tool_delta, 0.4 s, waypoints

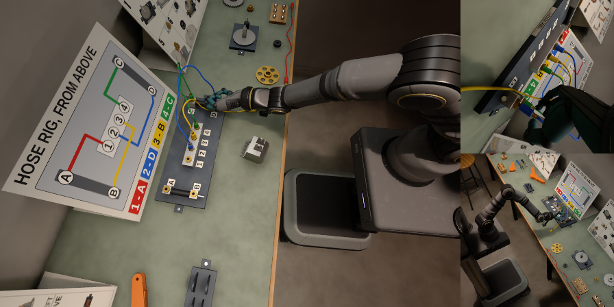R -47 580 438, -55 35 76, -81 -1 -59, 10, tips 14 23 91, 15 55 92, 5 36 60. Base. Camera 1476, 1 92 38, 100 -1 0

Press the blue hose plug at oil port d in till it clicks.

R500499500500500500492t500506500i500495500m500500501 B500500500
